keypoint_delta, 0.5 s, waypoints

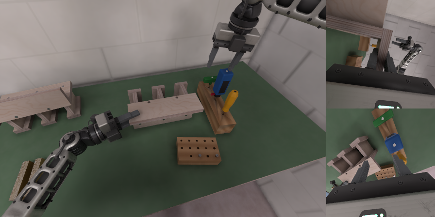R 197 270 422, -9 99 7, 99 10 -13, 64. L -95 397 299, 86 0 51, 0 -100 -1, 18. Base. Head 0 50. Camera 536, 0 77 64, 100 0 0

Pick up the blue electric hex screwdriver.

R533514527522509462523493505 L500502500500515501500480500 B500500500 E501500
